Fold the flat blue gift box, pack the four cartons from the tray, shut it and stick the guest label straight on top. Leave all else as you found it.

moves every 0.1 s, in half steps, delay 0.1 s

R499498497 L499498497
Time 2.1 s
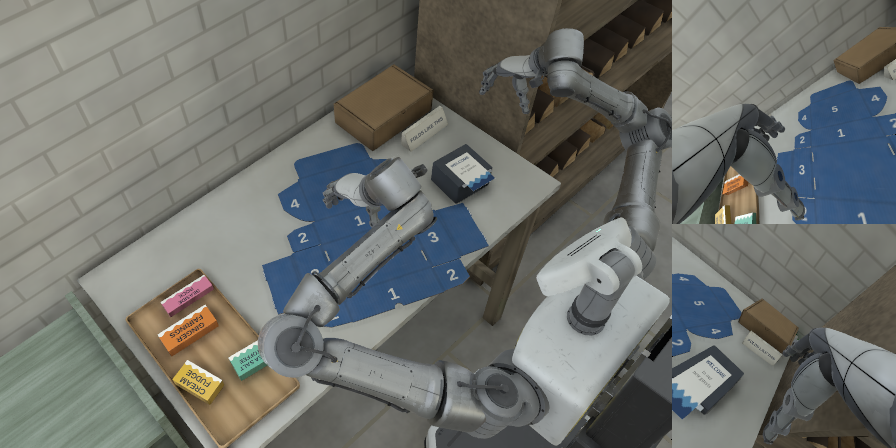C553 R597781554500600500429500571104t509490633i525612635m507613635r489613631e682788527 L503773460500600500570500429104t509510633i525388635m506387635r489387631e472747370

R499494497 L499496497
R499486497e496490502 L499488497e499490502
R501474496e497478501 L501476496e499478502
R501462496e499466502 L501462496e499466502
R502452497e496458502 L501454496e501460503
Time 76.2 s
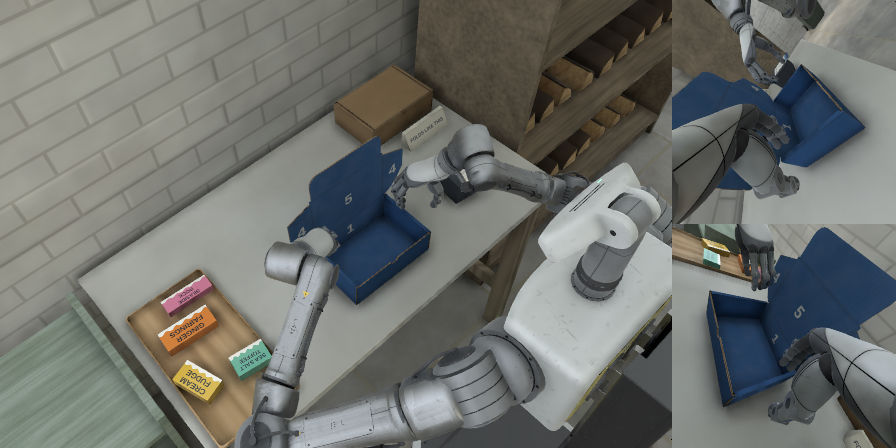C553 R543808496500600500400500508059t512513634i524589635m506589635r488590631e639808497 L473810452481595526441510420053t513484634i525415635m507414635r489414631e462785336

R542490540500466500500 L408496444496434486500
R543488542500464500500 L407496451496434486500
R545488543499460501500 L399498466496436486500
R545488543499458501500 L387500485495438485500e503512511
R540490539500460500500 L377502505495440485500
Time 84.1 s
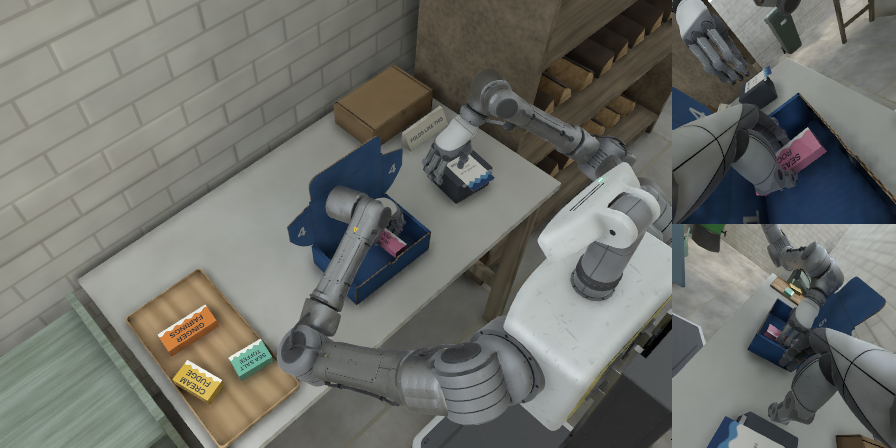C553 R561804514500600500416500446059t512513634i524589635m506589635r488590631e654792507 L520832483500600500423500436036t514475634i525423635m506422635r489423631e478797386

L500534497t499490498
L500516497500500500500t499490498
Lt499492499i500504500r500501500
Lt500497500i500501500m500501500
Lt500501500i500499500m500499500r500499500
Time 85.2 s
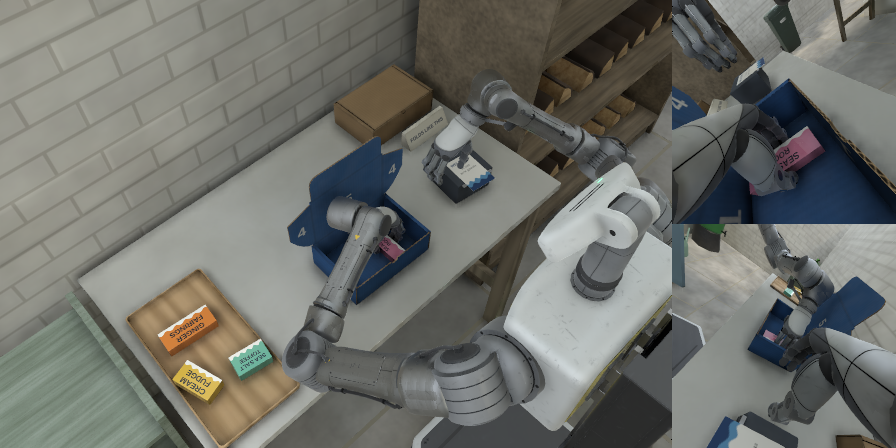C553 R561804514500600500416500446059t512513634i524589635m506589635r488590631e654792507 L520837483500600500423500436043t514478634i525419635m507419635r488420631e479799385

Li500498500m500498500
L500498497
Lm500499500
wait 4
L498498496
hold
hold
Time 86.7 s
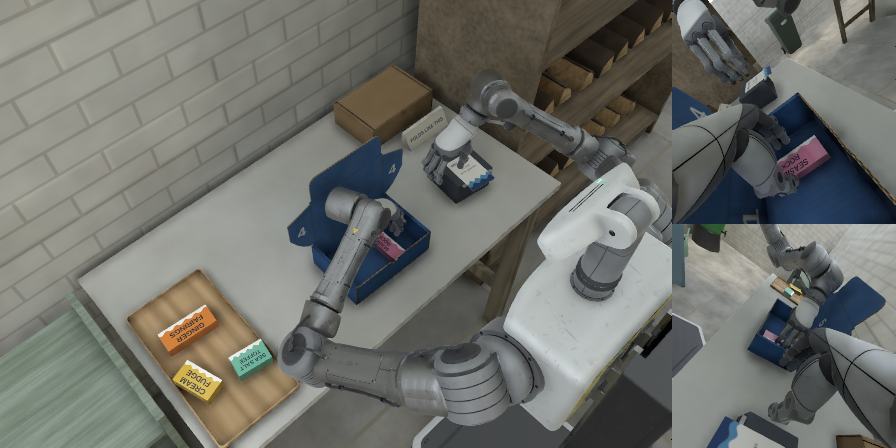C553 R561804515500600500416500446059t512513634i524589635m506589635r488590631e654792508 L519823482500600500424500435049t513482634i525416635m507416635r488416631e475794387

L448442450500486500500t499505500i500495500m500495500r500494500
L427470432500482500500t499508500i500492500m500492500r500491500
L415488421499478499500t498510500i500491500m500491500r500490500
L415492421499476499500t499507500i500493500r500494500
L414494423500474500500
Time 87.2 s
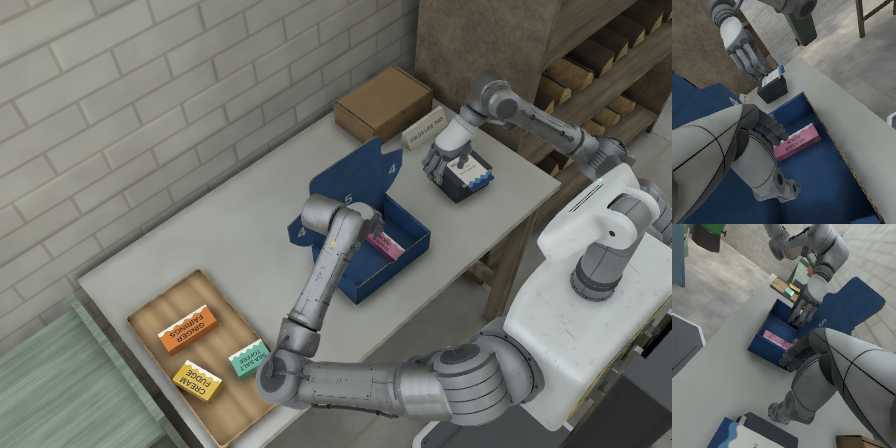C553 R561804514500600500416500446059t512513634i524589635m506589635r488590631e654792508 L501815466500600500436500423070t512492634i525406635m507406635r488405631e466791367

L414496423500474500500
L412498424499472501500e488494406
L412498427497470500500
L413498433499466499500
L413498438500464500500
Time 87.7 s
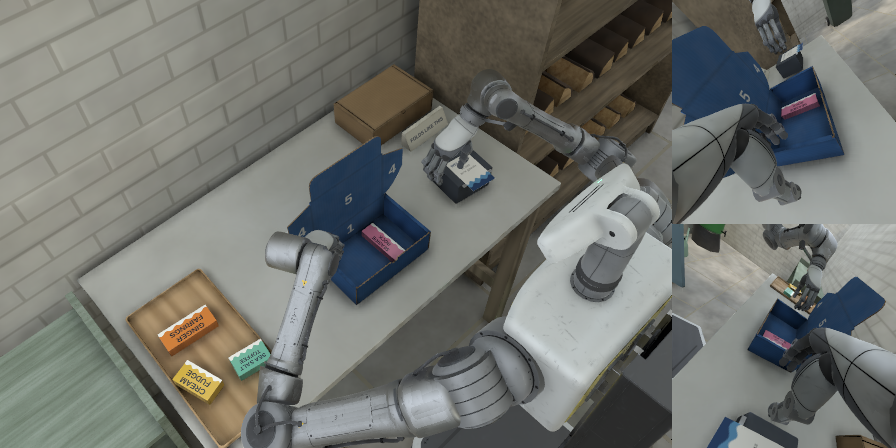C553 R561804514500600500416500446059t512513634i524589635m506589635r488590631e654792507 L478814448501600500458500409072t511493634i525405635m507405635r488405631e463789342

L413500444499462501500
L415500451499462501500
L415500454499460501500
L413498457499460501500
L410500460499460501500e507498468
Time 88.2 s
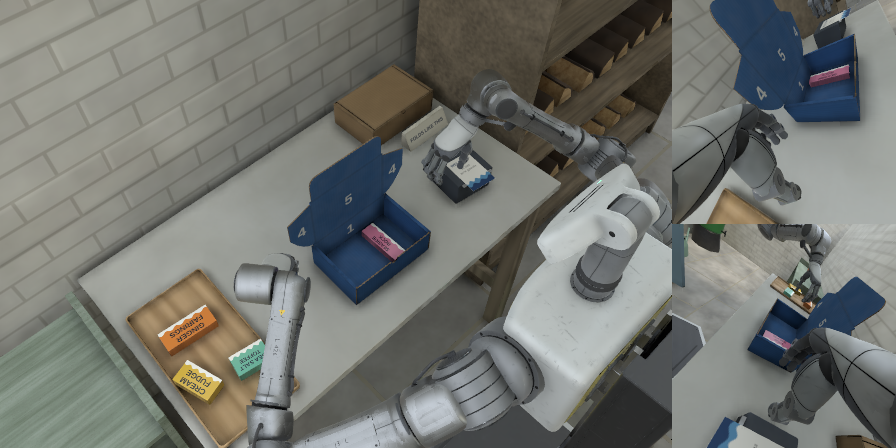C553 R561804514500600500416500446059t512513634i524589635m506589635r488590631e654792507 L456814435501600500491500400072t511493634i525405635m507405635r488405631e464786326

L407502463501462501500
L406506467501462501500
L404506473499462501500
L401508476499462501500
L398510481500460503500
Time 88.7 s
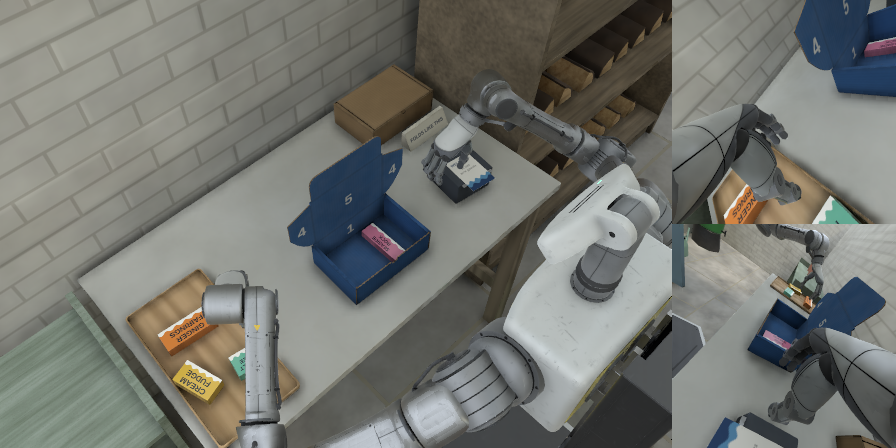C553 R561804514500600500416500446059t512513634i524589635m506589635r488590631e654792508 L431816427501600500525500403072t511493634i525405635m507405635r488405631e465785322

L399512484500460503500
L400512488499462501500
L405512492499466501500
L416510497500468503500
L442508502500478503500
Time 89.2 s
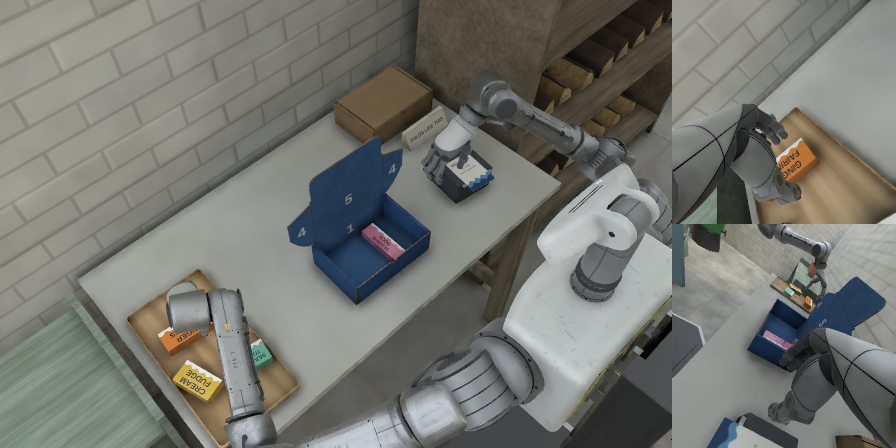C553 R561804514500600500416500446059t512513634i524589635m506589635r488590631e654792508 L406819424501600500555499416072t511493634i525405635m507405635r488405631e463786329

L467504500500488503500
L487500502500494503500
hold
hold
hold
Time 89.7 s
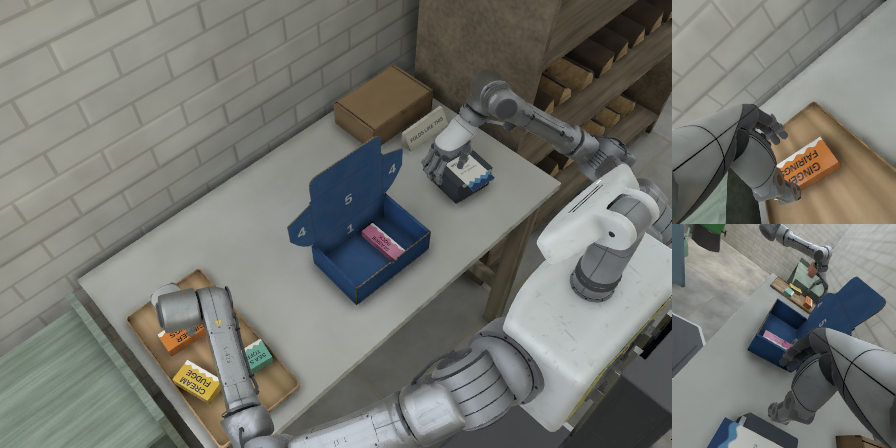C553 R561804514500600500416500446059t512513634i524589635m506589635r488590631e654792508 L401820424500600500560500420072t511493634i525405635m507405635r488405631e463786331

hold
hold
L504498501
hold
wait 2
L504524498
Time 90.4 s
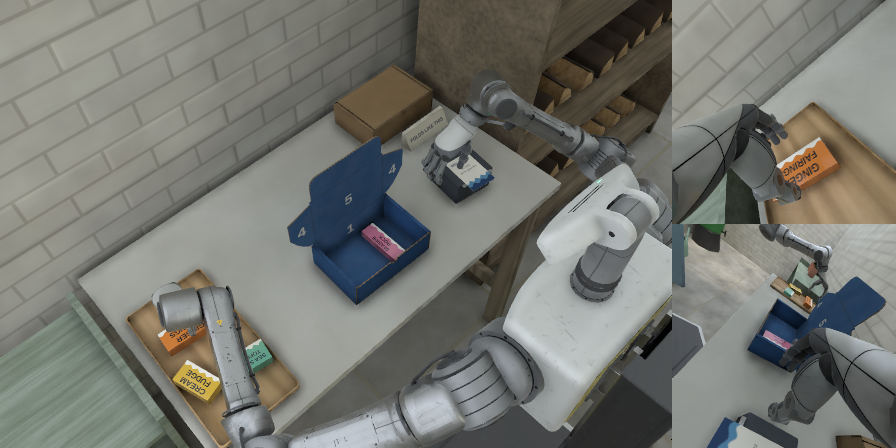C553 R561804514500600500416500446059t512513634i524589635m506589635r488590631e654792508 L401820425500600500560500420072t511493634i525405635m507405635r488405631e463786331

L506550500
L504556498
L503542500
L503534500
L503532497
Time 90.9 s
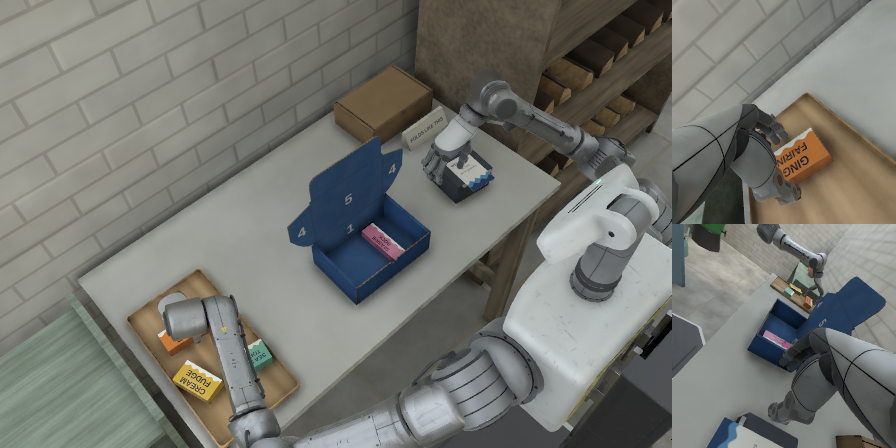C553 R561804514500600500416500446059t512513634i524589635m506589635r488590631e654792508 L402832425500600500560500420072t511493634i525405635m507405635r488405631e466791332

L501520499
hold
hold
Lt500499500i500502500m500502500r500502500
Lt501495500i500506500m500505500r500505500
Lt501492500i500509500m500508500r500509500
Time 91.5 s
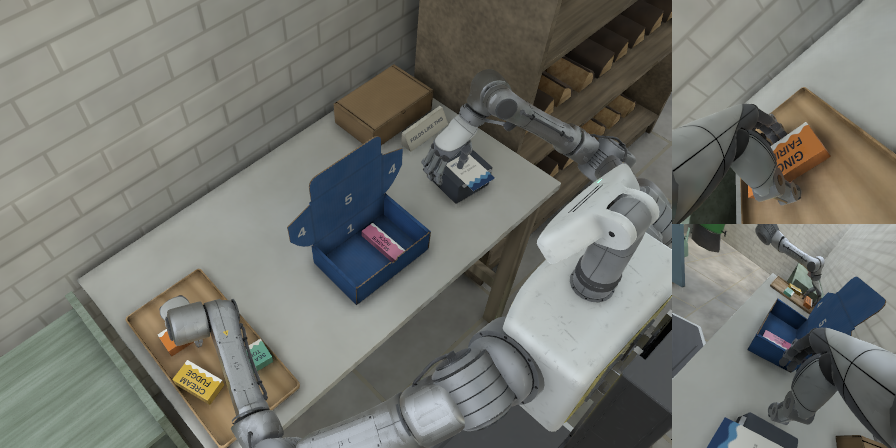C553 R561804514500600500416500446059t512513634i524589635m506589635r488590631e654792508 L402835425500600500560500420068t512492634i525407635m507407635r488407631e466793332

Lt502490500i500511500m500510500r500510500
Lt502489500i500510500m500511500r500510500
Li500505500m500505500r500505500
Lt500499500i499500500m500499500r501500500
Lt500494499i499502499m500499499r500501500
Lt500490498i499505499m500502499r500501500
Lt501489498
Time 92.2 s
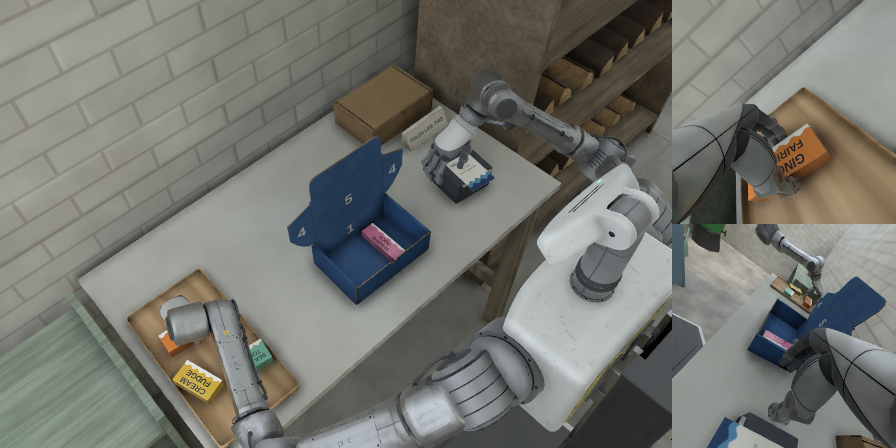C553 R561804514500600500416500446059t512513634i524589635m506589635r488590631e654792508 L402835425500600500560500420052t513484634i525416635m507415635r489416631e466793332

Lt501488499i500507500m500505500
Lt500489499
L503496500t500489499
L503488500t500488499
L501474499t500488499r500502500
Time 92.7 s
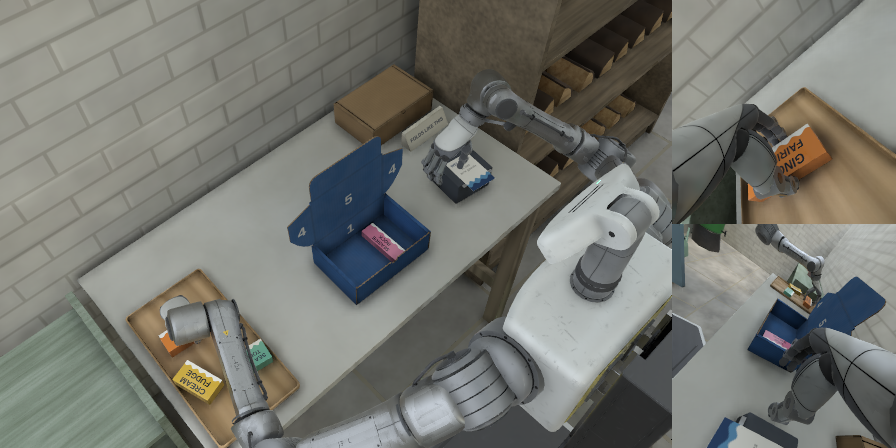C553 R561804514500600500416500446059t512513634i524589635m506589635r488590631e654792508 L402834425500600500560500420050t513483634i525417636m507417636r489416632e466792332

L501450499t500488499
L503434500t500488499
L501450499t500488498
L501478499t500488498
Lt500488498
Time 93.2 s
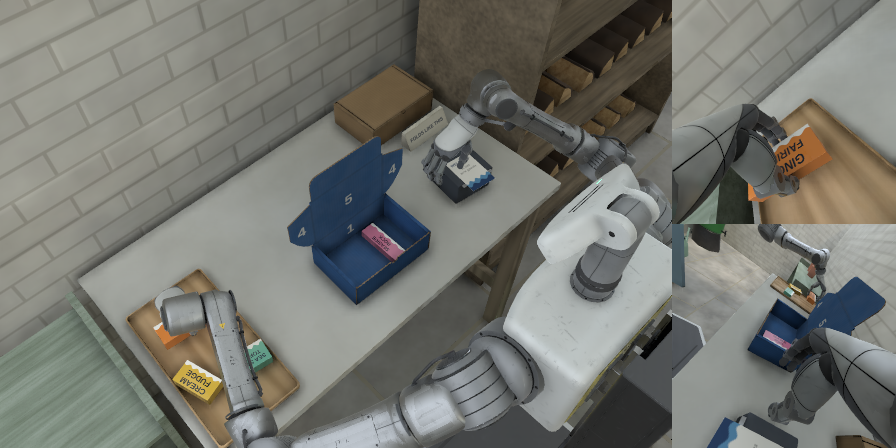C553 R561804514500600500416500446059t512513634i524589635m506589635r488590631e654792508 L402824425500600500560500420050t513483634i525417636m507417636r489416632e464788331

Lt500488499
L508494500500504500500t500488499
L531478504500516500500t500488499
L559460510500530500500t500488498
L574454513500538500500t500488498
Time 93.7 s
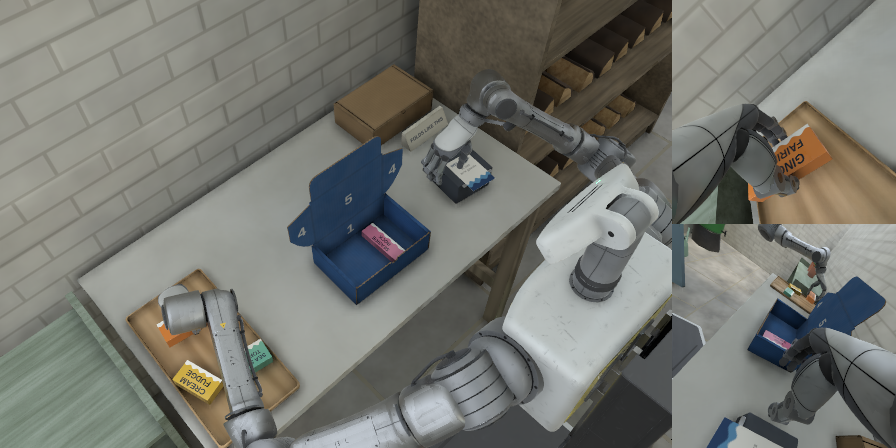C553 R560804514501600500416500446059t512513634i524589635m506589635r488590631e654792508 L407821426500600500551500414050t513483634i525417636m507417636r489416632e463786329

L579462514501540499500t500488498
L580472513501540499500t500489499
L583478513500540497500t500489499
L585482510499538499500t500488499
L588482509500538500500t500488499r500502499
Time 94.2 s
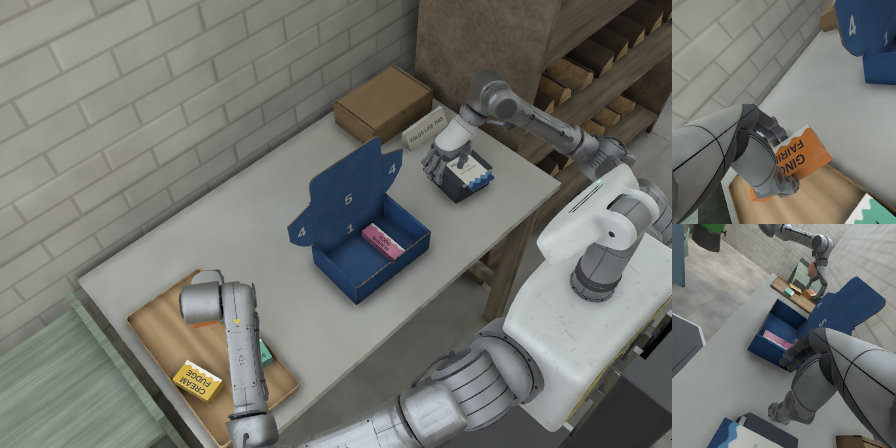C553 R561804514501600500416500446059t512513634i524589635m506589635r488590631e654792508 L427814429500600500519500402050t513484634i525417636m507417636r489416632e463783325

L590486511500540500500t500488499
L588488512501540499500t500488498
L587488514500540497500t500488498r500501500
L587490517500540497500t500488498
L586492521500540497500t500488499
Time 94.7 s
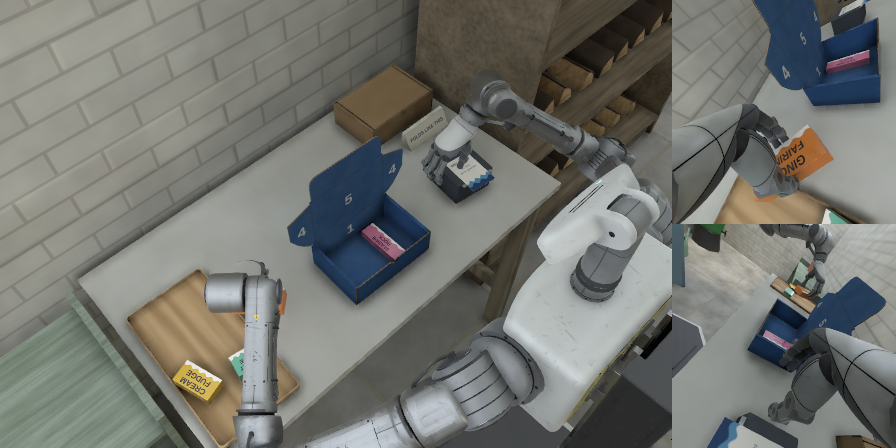C553 R561804514501600500416500446059t512513634i524589635m506589635r488590631e654792508 L449811433500600500484500401050t513483634i525417636m507417636r489416631e462782326

L584494527501538499500t500488499
L578496530500538500500t500488499
L574498531500540500500t500488499
L570496533499540499500t500488498
L567496536500538497500t500488498
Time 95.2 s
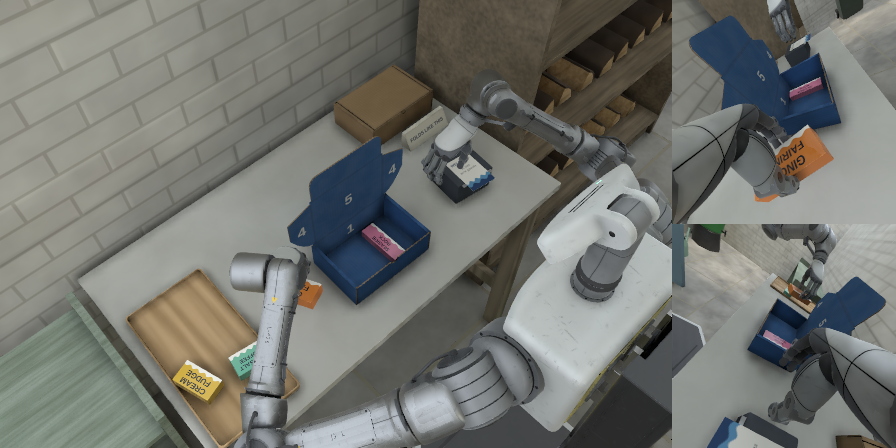C553 R561804514501600500416501446059t512513634i524589635m506589635r488590631e654792508 L468811440499600500452499412050t513483634i525417636m507417636r489416631e461783336

L570498542501538499500t500488498
L576498547501538499500t500488499
L581496559500534500500t500488499e508516593
L583498569500526500500t500488499
L582500576500518500500t500488499
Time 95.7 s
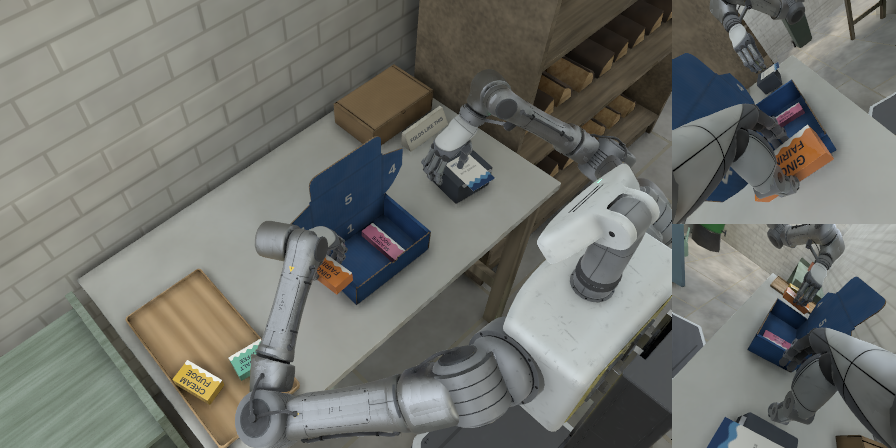C553 R561804514501600500416501446059t512513634i524589635m506589635r488590631e654792508 L488811455500600500428500431050t513483634i525417636m507417636r489416631e462786357

L581504575501514499500t500488498
L566516562t500488498
L550532543t500488498
L528552523t500489499
L512568508t500489499
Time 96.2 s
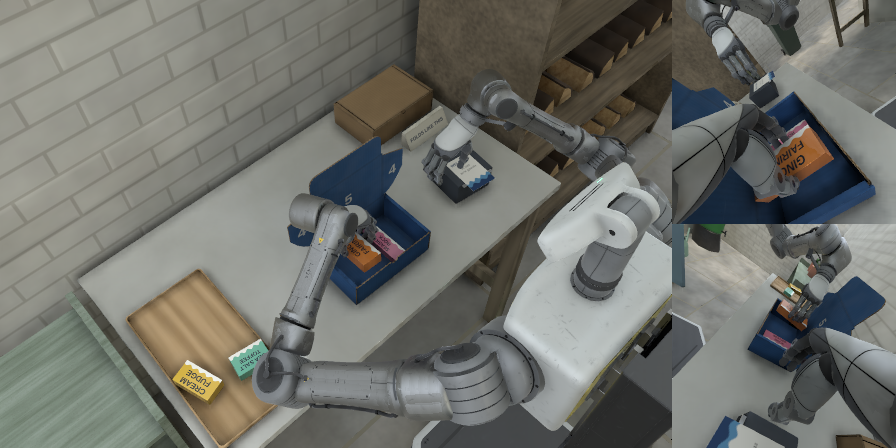C553 R561804515500600500416500446059t512513634i524589635m506589635r488590631e654792508 L503818469500600499423500436050t513483634i525417636m507417636r489416631e467791373

L501576499t500489499
L500574497501500501500t500488499
L500556497t500488499
L500536497t500488499
L500516497t500488498
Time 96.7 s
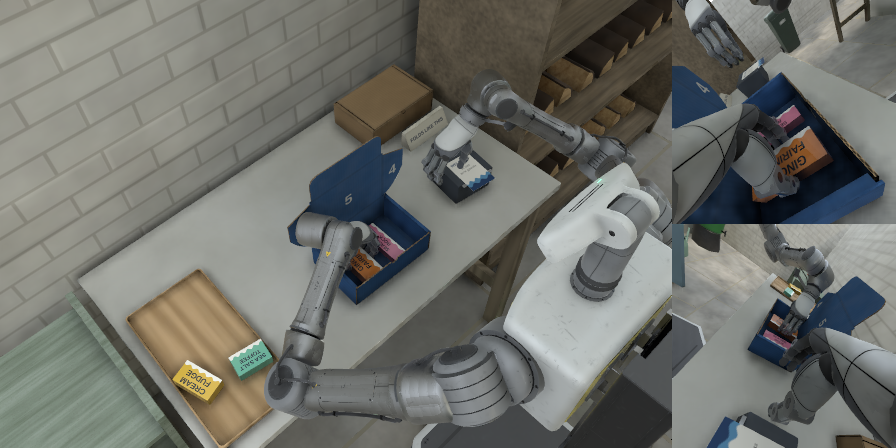C553 R561804514500600500416500446059t512513634i524589635m506589635r488590631e654792507 L503833469500600500423500436050t513484634i525417636m507417635r489416631e471798370

Lt500491499i500504499m500503499r500501500
L500508497t500497500i500501500m500501500
Lt500500501i500499500m500499500r500499500
Lt500501500
Li500499500m500499500r500498500
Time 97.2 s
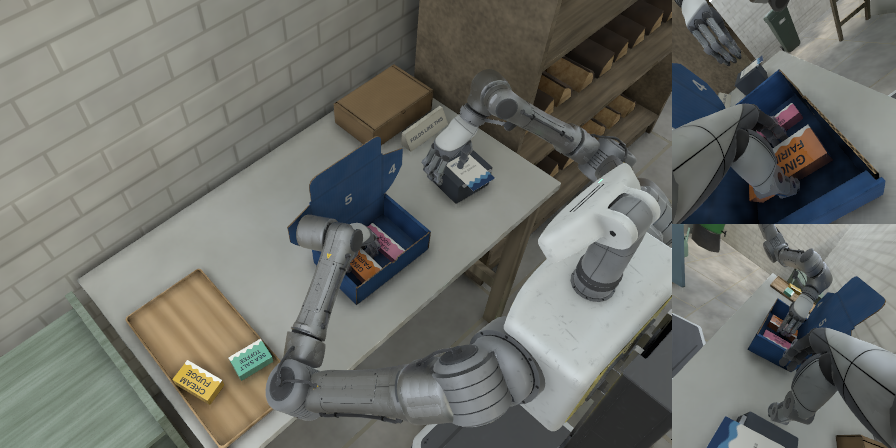C553 R561804515500600500416500446059t512513634i524589635m506589635r488590631e654792507 L503835469500600500423500436053t513485635i525416636m507416635r489416631e472798370

Lt500501500i500499500m500499500
Lt500503500i500497500m500497500r500497500
Lt499505500i500494500m500494500r500495500
Lt500502500m500495500
Li500497500
hold
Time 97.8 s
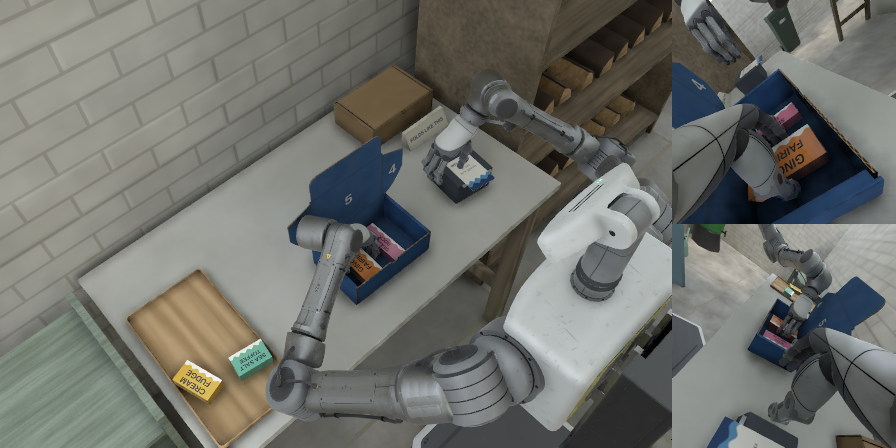C553 R561804514500600500416500446059t512513634i524589635m506589635r488590631e654792507 L503835469500600500423500436063t512489634i525410636m507410635r488410631e472798370

hold
hold
hold
L498498496
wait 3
L501454499
L498412496
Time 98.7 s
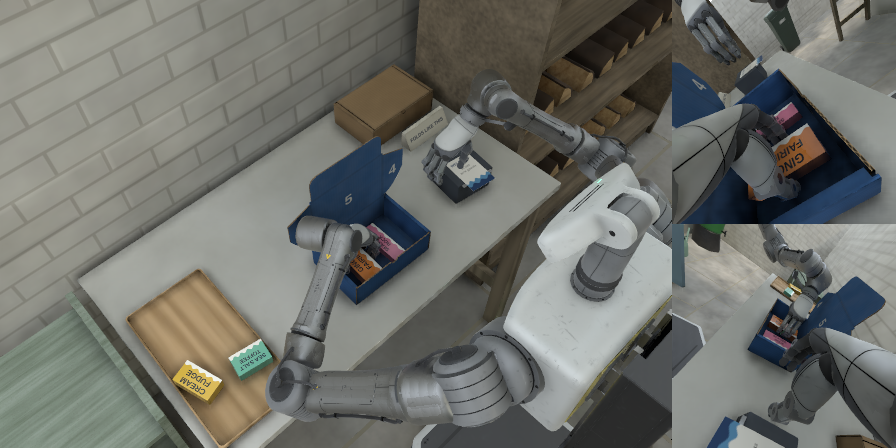C553 R561804514500600500416500446059t512513634i524589635m506589635r488590631e654792507 L503834469500600500423500436063t512489634i525410636m507410635r488410631e471797370

L482400484
L464420468t500502500i500498500m500498500r500497500
L442448448499498499500t499505500i500494500m500495500r500494500
L426474433499496499500
L417490425e480486423
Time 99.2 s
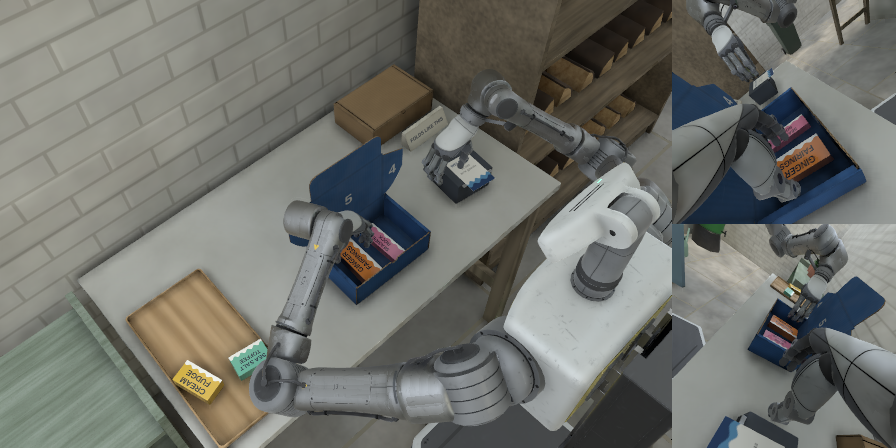C553 R561804515500600500416500446059t512513634i524589635m506589635r488590631e654792507 L494815462500600500424500435069t512492634i525406636m507406635r488406631e463787362

L415494424500496500500
L415496427500496500500
L415498427499494501500
L415500427497494500500
L415500424499492499500
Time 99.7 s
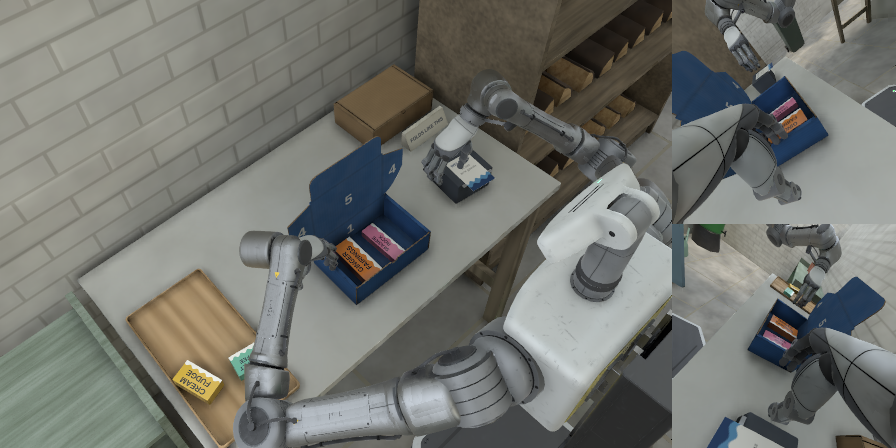C553 R561804514500600500416500446059t512513634i524589635m506589635r488590631e654792507 L472814443500600501427500432073t511494634i525404636m507405635r488404631e460783342

L415500424500492500500
L417502425499492501500
L415502427499492501500
L417504428499490501500
L417504428499488501500
